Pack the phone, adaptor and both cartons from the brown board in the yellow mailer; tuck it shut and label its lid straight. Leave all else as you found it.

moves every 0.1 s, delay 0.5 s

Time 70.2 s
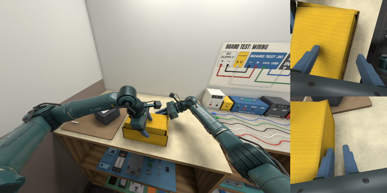C531 R521606369414550513515500599018e580581288 L508597332536592516477525406075e416564316

hold
hold
R502491508499502499482 L495489502498498499506
R504480515498504497500 L488475505497496496500
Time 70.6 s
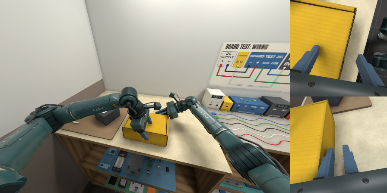C531 R521606369414550513515500599018e580581288 L508601331534594509477518404075e416566316

R503471512496508494500 L476474512496490491500
R503470504494512491500 L464485517495485487500
R503474495494513490500 L458493521495482485500
R501481486494513490500e520499493 L457495522495481485500
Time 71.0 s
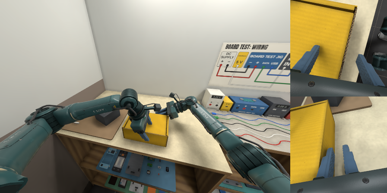C530 R521606370415550513515500599017e580580289 L508601331535593510477519405076e415565316

R500489477494513490500 L458495522495481485500
R500494471494513490500 L457495523496482484500
R501496467493513491500 L456495523496482484500
R500497466493513491500 L456494522495482485500
